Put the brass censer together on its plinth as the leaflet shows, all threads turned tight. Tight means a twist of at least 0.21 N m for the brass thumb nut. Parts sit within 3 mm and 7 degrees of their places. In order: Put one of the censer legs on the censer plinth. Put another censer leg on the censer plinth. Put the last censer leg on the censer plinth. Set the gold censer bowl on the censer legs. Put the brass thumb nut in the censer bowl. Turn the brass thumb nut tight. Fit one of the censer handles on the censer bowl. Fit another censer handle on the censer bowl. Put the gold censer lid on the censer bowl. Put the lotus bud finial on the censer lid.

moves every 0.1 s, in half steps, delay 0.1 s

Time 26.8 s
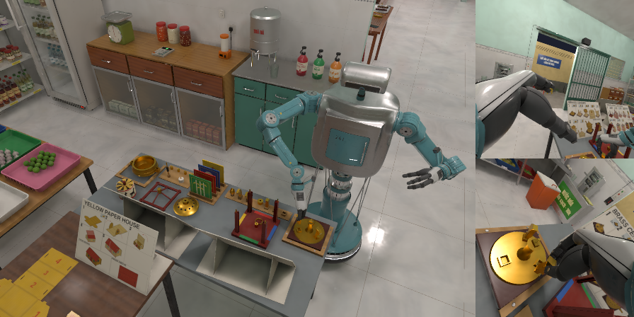C540 R571824521500600499503499400011t515533624i520558626m504559625e533735595 L670745501409539513530541586096t515512623i521394624m504394625e751785561

Re505508493
hold
R500500500
hold
hold
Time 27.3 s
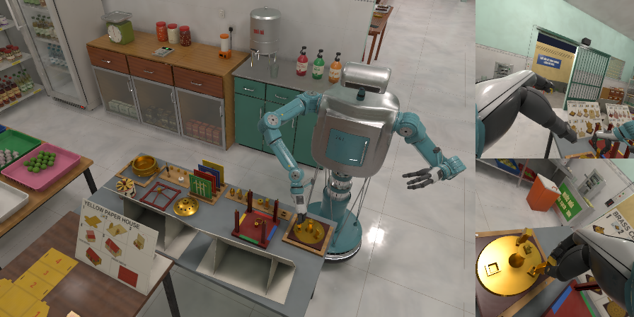C540 R570823516501600499504499400011t515533624i520558626m504559625e535736593 L670745501409539513530541586096t515512623i521394624m504394625e751785561

hold
hold
R500502500498500500500
R500506500
R498508500496500497500
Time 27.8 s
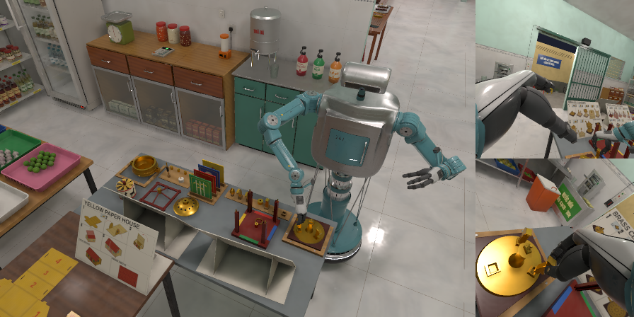C540 R570824516501600498504498400011t515533624i520558626m504559625e534737593 L670745501409539513530541586096t515512623i521394624m504394625e751785561

R498508498
R498510500496500497500
R500510500
R500510500
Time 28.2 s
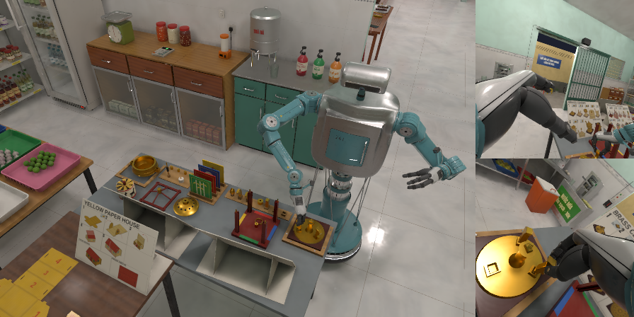C540 R570826516503600496504495400011t515533624i520558626m504559625e534739594 L670745501409539513530541586096t515512623i521394624m504394625e751785561

R500510500
R500510498
R500510500
R500510500
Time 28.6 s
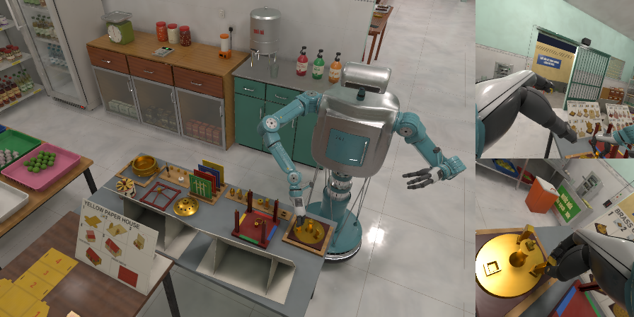C540 R570828516503600495504495400011t515533624i520558626m504559625e534741594 L670745501409539513530541586096t515512623i521394624m504394625e751785561

R500510500
R500510500
R500510500
R500508500
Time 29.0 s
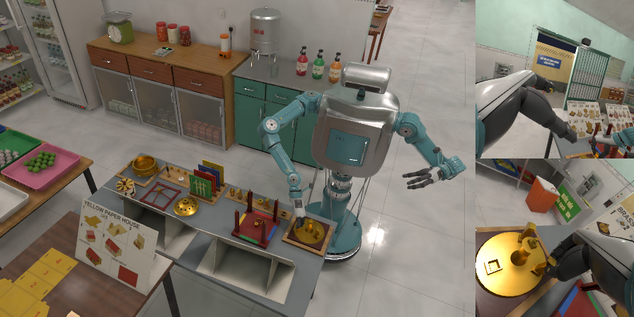C540 R570830516503600496504495400011t515533624i520558626m504559625e534743594 L670745501409539513530541586096t515512623i521394624m504394625e751785561

hold
R500500500
hold
hold
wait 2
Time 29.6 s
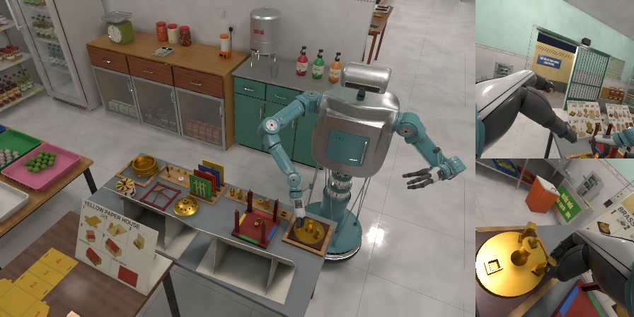C540 R570830516503600495504495400011t515533624i520558626m504559625e534744594 L670745501409539513530541586096t515512623i521394624m504394625e751785561

hold
Rt501513496i500490496
Rt500505499i500496499m500498500
Rt500499500i500501500m500501500
Rt500499500
Rt500499500i500502500m500502500
Rt500498500i500502500m500503500
Rt500496500i500505500m500505500
Rt500494500i500508500m500506500
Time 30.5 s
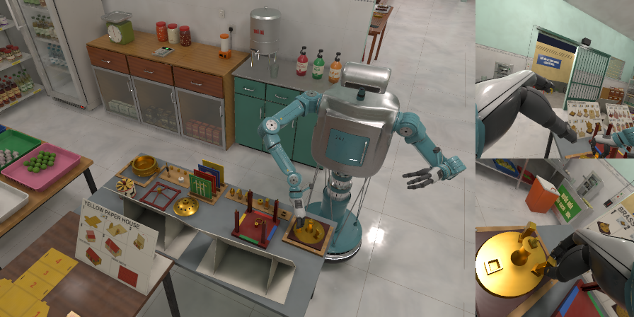C540 R570830516503600495504495400016t515530624i521560626m504561625e534744594 L670745501409539513530541586096t515512623i521394624m504394625e751785561

Rt501497500i500506499
hold
hold
hold
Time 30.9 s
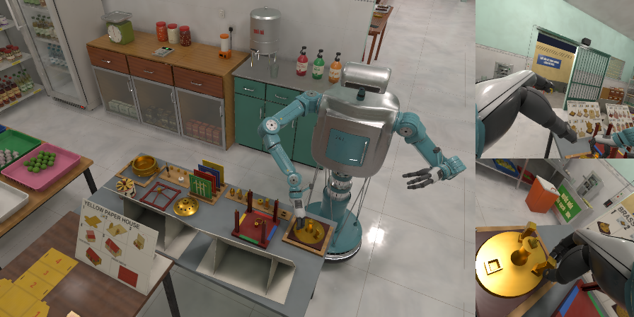C540 R570830516503600495504495400027t515526624i521567625m504567625e534744594 L670745501409539513530541586096t515512623i521394624m504394625e751785561

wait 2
R500490500
R500480500
R500468500
R500460500
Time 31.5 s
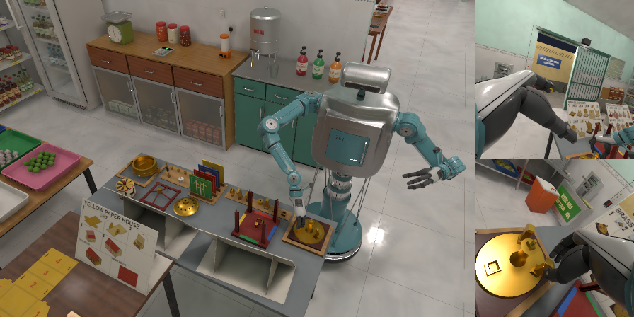C540 R570828516503600495504495400027t515526624i521568625m504567625e534742594 L670745501409539513530541586096t515512623i521394624m504394625e751785561

R500448500
R498436500
R498430500e495442507
R500432500e499440506
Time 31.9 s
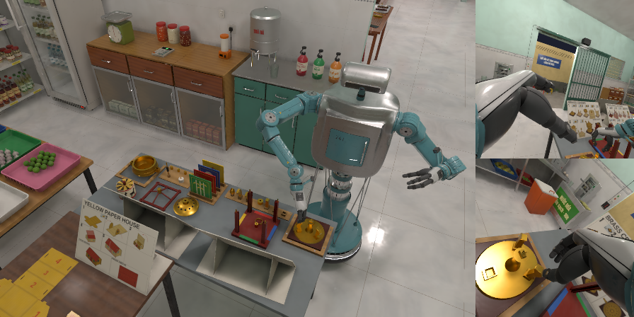C540 R569816516503600495504495400027t515526624i521568625m504567625e532735596 L670745501409539513530541586096t515512623i521394624m504394625e751785561

R502448500
R500468500
R500486500
hold
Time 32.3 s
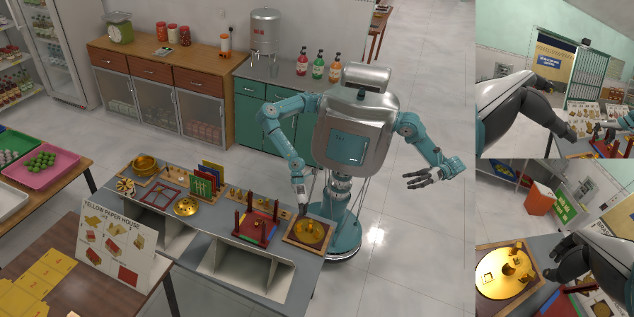C540 R570806516503600495504495400027t515526624i521568625m504567625e532726597 L670745501409539513530541586096t515512623i521394624m504394625e751785561

hold
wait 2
R504500501500498498500
R508498501500496498500e495508505
R512494502500494498500e493516507
